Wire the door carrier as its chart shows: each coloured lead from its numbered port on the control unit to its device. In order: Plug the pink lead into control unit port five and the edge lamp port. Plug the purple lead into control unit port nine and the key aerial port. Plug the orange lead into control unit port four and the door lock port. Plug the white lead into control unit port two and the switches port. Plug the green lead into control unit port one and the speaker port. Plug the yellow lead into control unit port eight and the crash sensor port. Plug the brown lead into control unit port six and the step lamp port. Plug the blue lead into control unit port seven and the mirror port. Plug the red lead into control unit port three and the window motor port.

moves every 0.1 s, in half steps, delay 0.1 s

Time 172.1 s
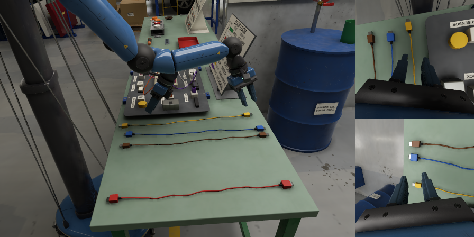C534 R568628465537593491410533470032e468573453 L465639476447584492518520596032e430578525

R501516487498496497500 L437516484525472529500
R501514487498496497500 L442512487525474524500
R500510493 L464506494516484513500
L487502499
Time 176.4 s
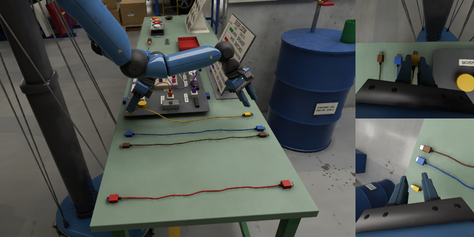C534 R569627465551586491427537443032e462577452 L447636474447581475508534594018e414585535

R498476511486474488500 L519460516471528469500
R498476511485474489500 L516458518472528468500
R498476511484476487500 L514458520472528468500
R496484512484476487500 L514464520475528469500
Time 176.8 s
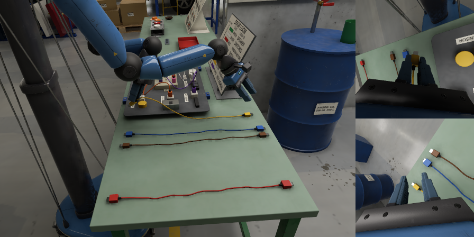C534 R569621468560580492443535426032e457579452 L451626478461586466537548579018e408587540

R498494511484476487500 L512472521477528467500
R498510511482476488500 L512486521477530467500
R498522514481476487500 L514498520477532467500
R496536515481474487500 L514508520478532466500
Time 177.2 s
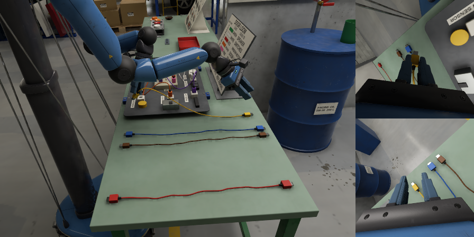C534 R568622471569572494462529412032e452581452 L454622483474587457566548558018e401588545

R494542516481474487500 L515512521480530465500
R489544520481474487500 L515514521482530464500
R486544522481472487500 L513514522483532463500
R482544523480470485500 L512514524488532462500
